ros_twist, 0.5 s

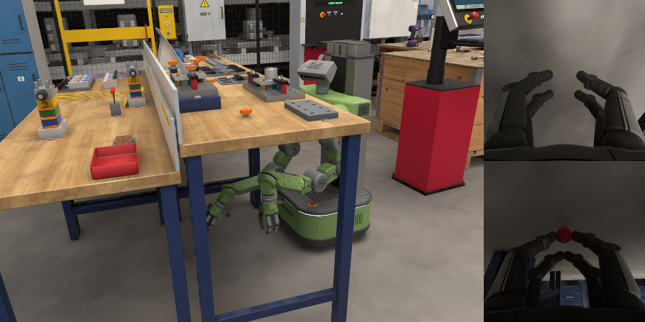R 654 -215 69, 55 -16 -82, 28 96 0, 19, tips 18 -18 146, 18 18 146, -18 5 146, -18 -7 146. L 480 301 290, 0 0 -100, 0 100 0, 36, tips 18 26 147, 18 -26 147, -18 -26 147, -18 26 147. Base. Camera 1106 1675 1225, -32 -87 -37, -93 36 -4

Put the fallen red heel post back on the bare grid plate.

right_twist: {linear: {x: 0.009, y: -0.004, z: 0.032}, angular: {x: 0.00, y: 0.00, z: 0.00}}
right_gripper: {position: 0.005}
right_thumb: {thumb_x: 0.000, thumb_y: 0.000, thumb_z: 0.000}
right_index: {index_x: 0.000, index_y: 0.000, index_z: 0.000}
right_middle: {middle_x: 0.000, middle_y: 0.000, middle_z: 0.000}
right_ring: {ring_x: 0.000, ring_y: 0.000, ring_z: 0.000}
left_twist: {linear: {x: 0.000, y: 0.000, z: 0.000}, angular: {x: 0.00, y: 0.00, z: 0.00}}
left_gripper: {position: 0.036}
left_thumb: {thumb_x: 0.000, thumb_y: 0.000, thumb_z: 0.000}
left_index: {index_x: 0.000, index_y: 0.000, index_z: 0.000}
left_middle: {middle_x: 0.000, middle_y: 0.000, middle_z: 0.000}
left_ring: {ring_x: 0.000, ring_y: 0.000, ring_z: 0.000}
cmd_vel: {linear: {x: 0.000, y: 0.000}, angular: {z: 0.000}}
